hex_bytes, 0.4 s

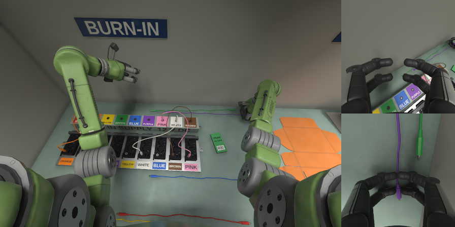R 463 714 478, 0 100 7, 4 -7 100, 0, tips 18 -8 131, 18 6 132, -18 13 130, -18 -12 130. L -171 400 501, 43 64 64, 83 0 -56, 21, tips 18 18 131, 18 -18 130, -18 -18 130, -18 18 130. Base. Camera 712, 0 82 57, 100 0 0

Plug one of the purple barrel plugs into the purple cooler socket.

800800800800800800FFF8008C87508006E06D88006AA7068009566F28017FF805800800800D65800800800800800800800800800800800800800800800
